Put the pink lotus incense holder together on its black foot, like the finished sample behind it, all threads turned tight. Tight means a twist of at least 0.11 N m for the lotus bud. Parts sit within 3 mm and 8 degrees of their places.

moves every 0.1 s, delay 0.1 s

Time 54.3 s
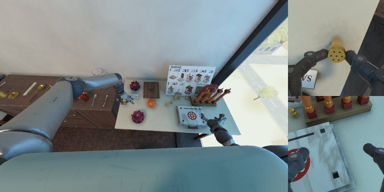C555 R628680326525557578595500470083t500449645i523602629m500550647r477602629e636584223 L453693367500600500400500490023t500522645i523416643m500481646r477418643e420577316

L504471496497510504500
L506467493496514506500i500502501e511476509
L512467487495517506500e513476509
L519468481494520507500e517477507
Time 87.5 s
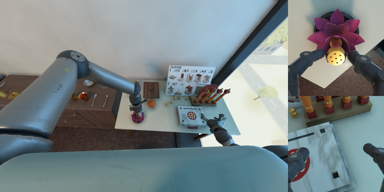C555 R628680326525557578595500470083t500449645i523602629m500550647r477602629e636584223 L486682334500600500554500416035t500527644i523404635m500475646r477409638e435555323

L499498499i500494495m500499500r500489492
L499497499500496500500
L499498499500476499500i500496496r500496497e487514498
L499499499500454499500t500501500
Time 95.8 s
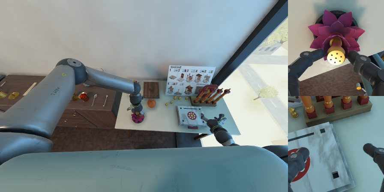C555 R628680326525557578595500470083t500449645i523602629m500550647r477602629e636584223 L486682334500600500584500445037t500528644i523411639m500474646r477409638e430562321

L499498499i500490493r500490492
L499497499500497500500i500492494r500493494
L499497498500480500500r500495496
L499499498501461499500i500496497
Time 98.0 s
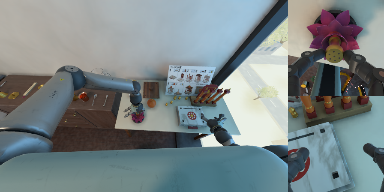C555 R628680326525557578595500470083t500449645i523602629m500550647r477602629e636584223 L487681334500600500599500516026t500520645i523397629m500476647r477397629e426569320

L498503499500509500500t500482492i500507506m500531487r500506505
L499501499500517500500t500481491i500508506m500531486r500506505
L499501499500521500500t500480491i500507506m500531486r500508506
L499501499500522500500i500506505r500506504
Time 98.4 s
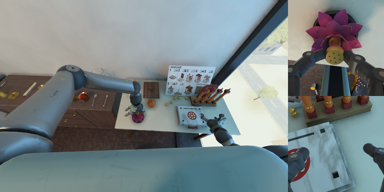C555 R628680327525557578595500470083t500449645i523602629m500550647r477602629e636584223 L487682334500600500600500495022t500518644i523405635m500479646r477407637e427568320

L499501499500522500500i500507504
L499501500500522500500r500501500
L499501500500522500500
L499500499500521500500
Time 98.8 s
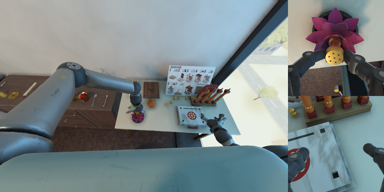C555 R628680327525557578595500470083t500449645i523602629m500550647r477602629e636584223 L487682334500600500594500465022t500518644i523415643m500479646r477415643e429565321

L499500498500514499500
L499501499500506499500
hold
hold
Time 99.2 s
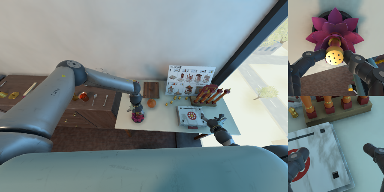C555 R628680327525557578595500470083t500449645i523602629m500550647r477602629e636584224 L487682334500600500589500454022t500518644i523416643m500479646r477416643e429564321

Lt500485494i500496497m500524491r500496498
Lt500495499i500498499m500509498r500499499
L500500499t500501500i500499500m500500501r500501500
Lm500499500r500501501
Lt500501500r500503502
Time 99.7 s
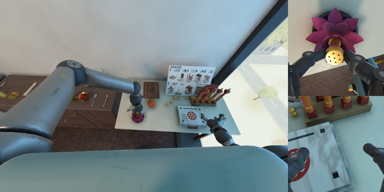C555 R628680327525557578595500470083t500449645i523602629m500550647r477602629e636584223 L487682334500600500589500454025t500520645i523416643m500477647r477416643e430564321

L499500498m500500499
Lt500504500i500497498m500498500r500497499
Lt500510500i500492495m500494500r500490494
Lt500514500i500487491m500489500r500491494
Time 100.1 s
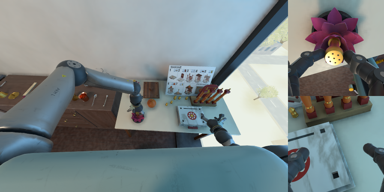C555 R628680326525557578595500470083t500449645i523602629m500550647r477602629e636584223 L487682334500600500589500453029t500522645i523415642m500475646r477416643e429564321

Li500487491r500489492
Li500490492m500495500r500492494
Li500493494m500499500r500487490
Li500496497m500501500
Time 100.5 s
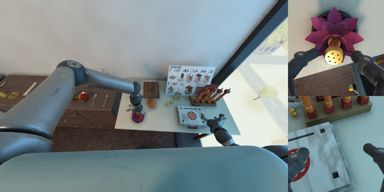C555 R628680326525557578595500470083t500449645i523602629m500550647r477602629e636584223 L487683334500600500588500453050t500534645i523403634m500466646r477407638e429564321

L499497499i500496496
L499495499i500497497
Lr500497497
L499497499
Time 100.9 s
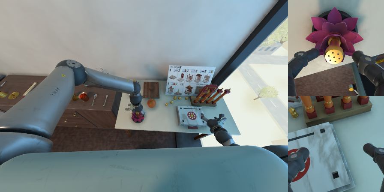C555 R628680326525557578595500470083t500449645i523602629m500550647r477602629e636584223 L487681334500600500589500453050t500535645i523399630m500467646r477399631e429563321

L499491499
L497484500r500497497
L493477502498500497500
L486474505496500495500
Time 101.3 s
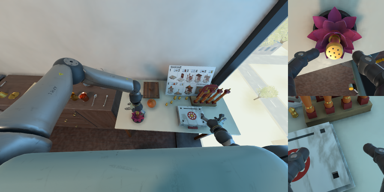C555 R628680326525557578595500470083t500449645i523602629m500550647r477602629e636584223 L486678334500600500588500453050t500535645i523398629m500467646r477400632e428561321

L474477511494500492500
L464483516493500490500
L458487519493500489500
L458489518494500488500
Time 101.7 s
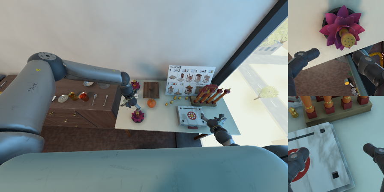C555 R628680326525557578595500470083t500449645i523602629m500550647r477602629e636584223 L474668340513599491587484454050t500535645i523398629m500467646r477400632e408554317

L462489516495499489500
L467490514496499489500
L473491512497500490500
L476492510498500492500
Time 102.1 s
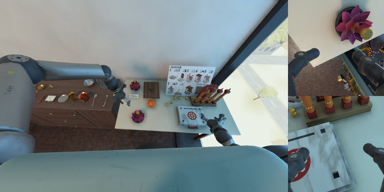C555 R628680326525557578595500470083t500449645i523602629m500550647r477602629e637584223 L460664346530594484584466457050t500535645i523398629m500467646r477400632e396553310

L481494508499500493500
L486496505499500495500
L492497502499500497500
hold
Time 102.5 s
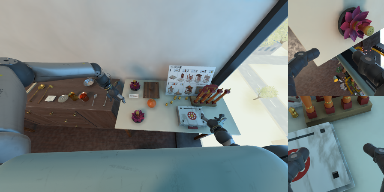C555 R628680326525557578595500470083t500449645i523602629m500550647r477602629e637584223 L453661350538591482580458457050t500535645i523398629m500467646r477400632e392553308

hold
hold
hold
hold
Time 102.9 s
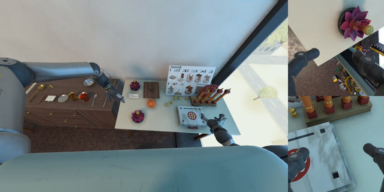C555 R628680326525557578595500470083t500449645i523602629m500550647r477602629e636584223 L453661350538591482580458457050t500535645i523398629m500467646r477400632e392553308

L499500498
L500500498
hold
hold
hold
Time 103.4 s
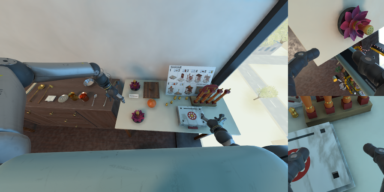C555 R628680326525557578595500470083t500449645i523602629m500550647r477602629e636584223 L453661350538591482580458457050t500535645i523398629m500467646r477400632e392553308

hold
hold
hold
hold
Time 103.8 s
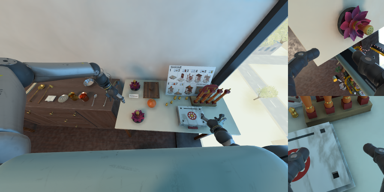C555 R628680326525557578595500470083t500449645i523602629m500550647r477602629e636584223 L453661350538591482580458457050t500535645i523398629m500467646r477400632e392553308

hold
hold
hold
hold
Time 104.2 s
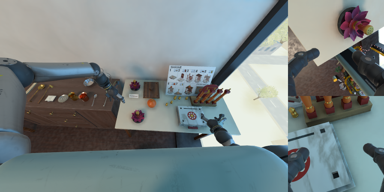C555 R628680326525557578595500470083t500449645i523602629m500550647r477602629e636584223 L453661350538591482580458457050t500535645i523398629m500467646r477400632e392553308

done
